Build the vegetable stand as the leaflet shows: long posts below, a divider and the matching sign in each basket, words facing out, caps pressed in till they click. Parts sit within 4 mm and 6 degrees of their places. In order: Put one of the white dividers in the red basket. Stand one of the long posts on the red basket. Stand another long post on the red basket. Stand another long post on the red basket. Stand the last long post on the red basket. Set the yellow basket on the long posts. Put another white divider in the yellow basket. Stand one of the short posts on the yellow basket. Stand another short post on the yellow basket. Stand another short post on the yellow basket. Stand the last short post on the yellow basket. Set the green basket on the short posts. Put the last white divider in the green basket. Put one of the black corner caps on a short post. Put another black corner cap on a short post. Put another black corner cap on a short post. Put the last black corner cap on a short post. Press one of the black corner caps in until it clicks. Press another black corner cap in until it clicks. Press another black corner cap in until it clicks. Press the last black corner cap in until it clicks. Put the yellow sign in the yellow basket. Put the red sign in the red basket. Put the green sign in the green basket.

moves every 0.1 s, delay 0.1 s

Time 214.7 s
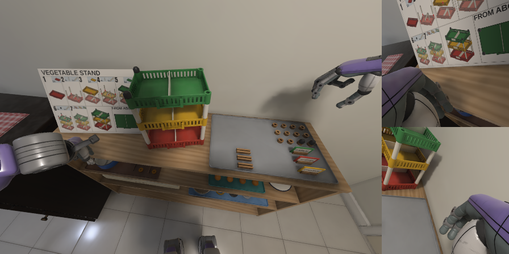C550 R610563332499600500433499574046t515516624i524577626m506577625r490540566e626528245 L408609307500600500569500428026t515474624i523432625m506433626r490460566e375534239 E496550

R539534508500497499500
R529540506499497499500
R523543505
R516543504500499499500
R512542502501499499500
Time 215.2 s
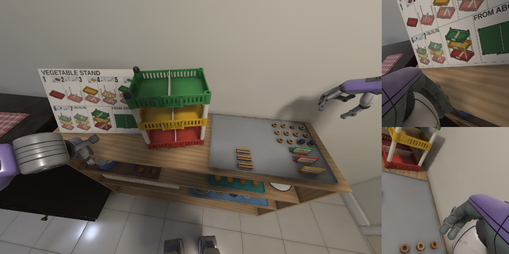C550 R627582336499600499429500570046t515516624i524577626m506577625r490540566e625533252 L408609307500600500569500428026t515474624i523432625m506433626r490460566e375534239 E496550

R508542501500499499500
R506538501500499499500e497507510
R504537501
R503535501
R501536500
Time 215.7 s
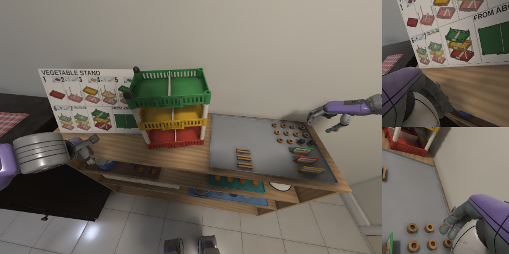C550 R631603337500600500428500569046t515516624i524577626m506577625r490540566e623538258 L408609307500600500569500428026t515474624i523432625m506433626r490460566e375534240 E496550

R501532500
R500527500
R500522500500499500500
R500513500
hold
